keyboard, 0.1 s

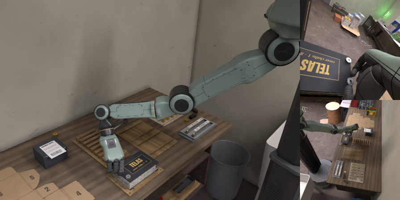R -118 849 898, 0 100 0, 37 0 -93, 14, tips 22 33 128, 23 80 131, 8 52 90, -13 49 79. Base. Camera 899, 2 48 88, 100 -3 0

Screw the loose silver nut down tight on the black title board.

> x6 thumb 0 2 0 index 1 -2 0
